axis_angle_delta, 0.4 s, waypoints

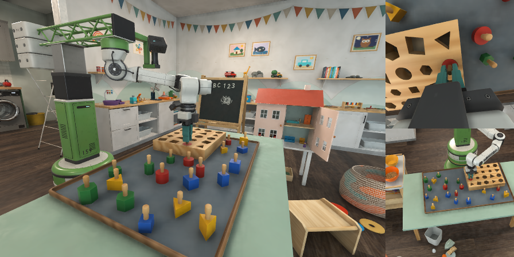R 819 -78 821, 1 0 -100, 0 -100 0, 15. Base. Camera 1152 -730 1050, -41 88 -24, 90 43 3

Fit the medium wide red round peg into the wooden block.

position: -0.1 0.0 0.3; rotation: -0.96 -0.28 0.02 0.1; gripper: 2.7
